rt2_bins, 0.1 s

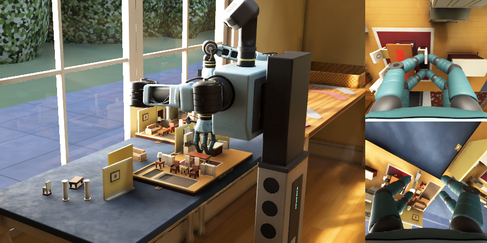R 401 -361 200, 0 0 -100, -50 86 0, 57, tips 19 -36 131, 19 37 131, -19 36 131, -19 -36 131. L 252 -75 47, 1 1 -100, 0 -100 -1, 1, tips 19 8 131, 19 -9 131, -19 -7 130, -19 7 130. Base. Camera -652 1514 671, 52 -81 -27, -84 -54 1

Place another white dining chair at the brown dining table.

0 128 128 128 128 128 128 125 128 128 128 128 128 128 128 128 128 128 128 128 128 128 128 128 128 128 235 128 130 128 128 126 128 128 126 128 128 130 128 128 128 128
